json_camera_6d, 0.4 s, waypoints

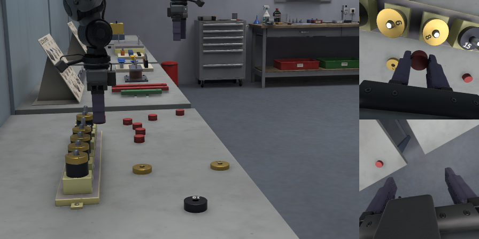R 0 -328 2065, 1 97 22, 20 -22 95, 94. L -204 -8 1320, 1 97 23, -14 -22 97, 31. Base. Camera 415, -1 -97 -22
{"right": {"position": [0.000, -0.328, 2.065], "rotation": [-0.980, -0.036, 0.198, 0.201, -0.220, 0.955], "gripper": 0.094}, "left": {"position": [-0.204, -0.008, 1.320], "rotation": [-0.991, 0.044, -0.130, -0.137, -0.222, 0.965], "gripper": 0.031}, "base": [0.000, 0.000, 0.000]}

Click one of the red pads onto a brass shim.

{"right": {"position": [0.000, -0.328, 2.065], "rotation": [-0.980, -0.035, 0.198, 0.200, -0.221, 0.954], "gripper": 0.094}, "left": {"position": [-0.238, 0.000, 1.261], "rotation": [-0.990, 0.043, -0.131, -0.138, -0.220, 0.966], "gripper": 0.000}, "base": [0.000, 0.000, 0.000]}
